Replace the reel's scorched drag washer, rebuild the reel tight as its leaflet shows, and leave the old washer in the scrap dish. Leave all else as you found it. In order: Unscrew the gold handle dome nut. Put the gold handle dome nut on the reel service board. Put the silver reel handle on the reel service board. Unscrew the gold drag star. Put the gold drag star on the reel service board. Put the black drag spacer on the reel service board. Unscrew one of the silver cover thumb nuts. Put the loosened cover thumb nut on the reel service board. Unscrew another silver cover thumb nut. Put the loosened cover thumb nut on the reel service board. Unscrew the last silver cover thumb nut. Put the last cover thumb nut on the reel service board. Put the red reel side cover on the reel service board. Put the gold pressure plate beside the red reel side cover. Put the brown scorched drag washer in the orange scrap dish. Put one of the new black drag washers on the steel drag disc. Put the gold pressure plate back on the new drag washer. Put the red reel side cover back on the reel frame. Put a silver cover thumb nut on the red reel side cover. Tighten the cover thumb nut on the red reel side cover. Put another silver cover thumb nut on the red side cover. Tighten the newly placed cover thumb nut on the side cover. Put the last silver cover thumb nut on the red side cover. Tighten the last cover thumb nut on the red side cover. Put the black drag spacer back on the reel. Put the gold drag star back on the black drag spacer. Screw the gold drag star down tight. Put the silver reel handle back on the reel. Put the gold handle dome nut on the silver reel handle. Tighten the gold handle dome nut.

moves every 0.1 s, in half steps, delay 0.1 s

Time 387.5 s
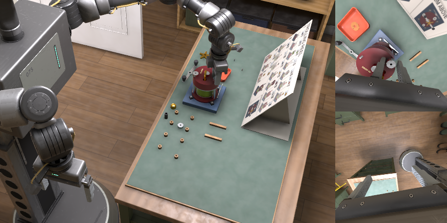C549 R442746389500600500403500526110e379674386 L551820564500600500526500403032e503734597

hold
hold
hold
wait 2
L500500500500548500500
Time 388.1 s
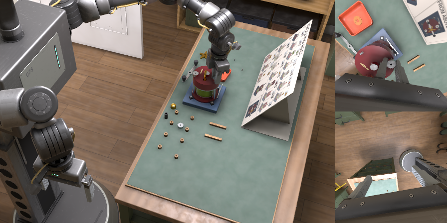C549 R442746389500600500403500526110e379674386 L551820564500600500533500405022e503734597

L500500500500596500500
L500500500500624500500e499476493
L500500500500626500500
L500500500500626500500
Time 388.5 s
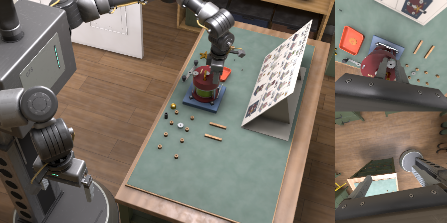C549 R442746389500600500403500526110e379674386 L551820564500600500461500408022e503731596

L500500500500626500500
L499500502500626500500
L499500502500626500500e500490496
L499500502500626500500e501498498
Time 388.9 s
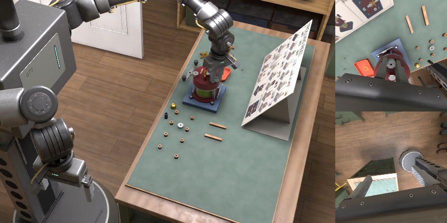C549 R442746389500600500403500526110e379674386 L551820564500600500408500460022e503728595

L500500500500626500500e500502500
L500500500501626498500
L500500500501626498500e500500500
L500500500501628498500
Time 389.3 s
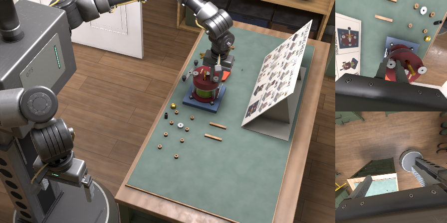C549 R442746389500600500403500526110e379674386 L551820564500600500410500544022e503728595

L500500500500626500500e500506504
L500500500500626500500
L500500500500626500500e499502502
L500500500501626498500e499502502
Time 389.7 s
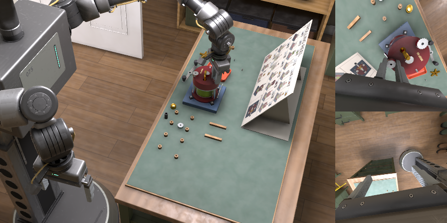C549 R442746389500600500403500526110e379674385 L551820564500600500476500597022e503728595

L500500500501626498500
L500500500500628500500e501500498
L500500500500626500500e502508501
L500500500500626500500
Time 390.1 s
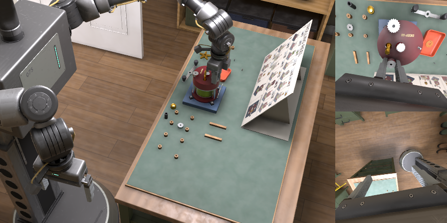C549 R442745389500600500403500526110e379674386 L551820564500600500559500581022e503728595

L500500500500626500500e499500502
L500500500500626500500
L500500500500626500500e500502500
L500500500500626500500
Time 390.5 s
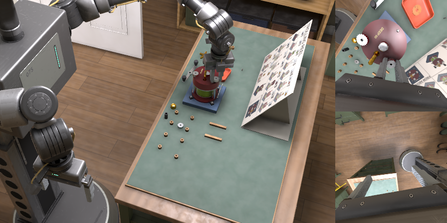C549 R442746389500600500403500526110e379674386 L551820564500600500600500497022e503728595

L500500500501618498511
L500500500501578498500
L500500500500532500500
hold
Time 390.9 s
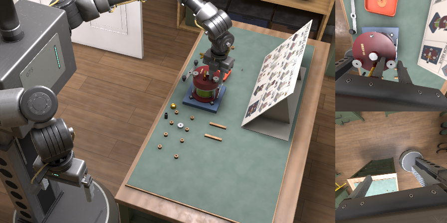C549 R442746389500600500403500526110e379674386 L551820564500600500583500445033e503726594

hold
hold
L499498502500452500500
L499498502500404500500
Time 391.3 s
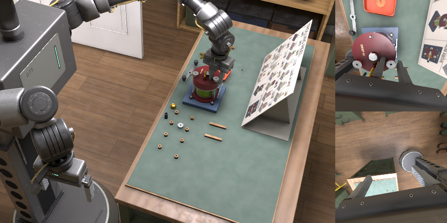C549 R442746389500600500403500526110e379674386 L551820564500600500584500446033e503726594

L500500500500378500500
L500502500500374500500
L500500500500374500500
L500500500500372500500
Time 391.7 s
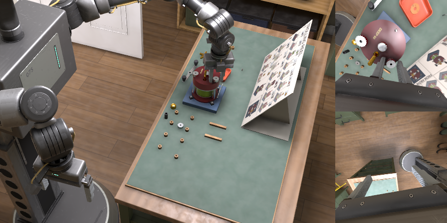C549 R442746389500600500403500526110e379674386 L551820564500600500597500524033e503730596

L500500500500374500500e500510504
L500500500500374500500e500500500
L498500499500374500500e499496502
L498500499500374500500e500500500
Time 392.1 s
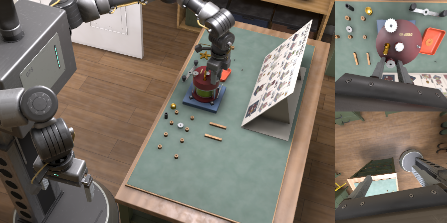C549 R442746389500600500403500526110e379674386 L551820564500600500533500594033e503732597

L500500500500376500500e499500502
L500500500500374500500e500500500
L500498500500374500500e499500502
L500498500500372500500e499500502
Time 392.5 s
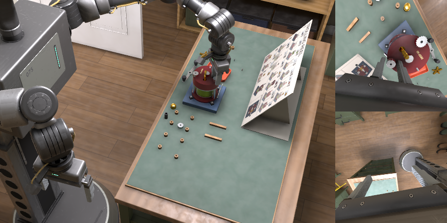C549 R442745389500600500403500526110e379674386 L551820564500600500450500587033e503732597

L500500500500374500500e499502502
L500500500500374500500e499492497
L500500500500374500500
L498500499500374500500e500498500
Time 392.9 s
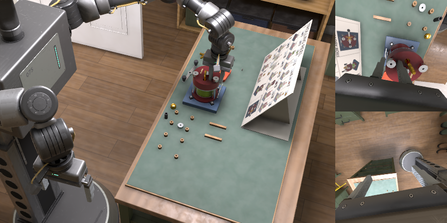C549 R442746389500600500403500526110e379674386 L551820564500600500404500529033e503732597

L500500500500374500500
L500500500500374500500e500498500
L500500500498374499500e500500500
L500498500498374499500e499496502
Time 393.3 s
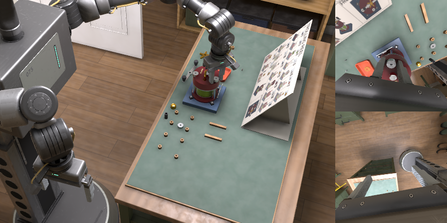C549 R442746389500600500403500526110e379674385 L552820564500600500416501445033e503733596

L498500499499374502500e499502502
L499500502499374502500e500500500
L500500500500374500500
L500500500500380500480e500512504
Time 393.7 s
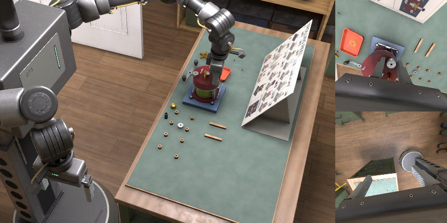C549 R442746389500600500403500526110e379674386 L551820564500600500487500401033e503733596

L498500499500422500500
L500500500500466500500
hold
hold
